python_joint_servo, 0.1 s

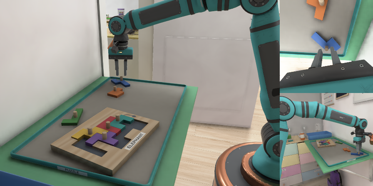R joints 14 14 94 0 72 71, 767 -179 56, 1 0 -100, 100 8 1, 27. Camera 579 888 416, 8 -91 -40, -100 -9 0
arm.servo_j([0.249, 0.244, 1.633, 0.001, 1.255, 1.241])
arm.gripper.move(0.027)

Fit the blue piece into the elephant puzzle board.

arm.servo_j([0.248, 0.252, 1.653, 0.001, 1.229, 1.242])
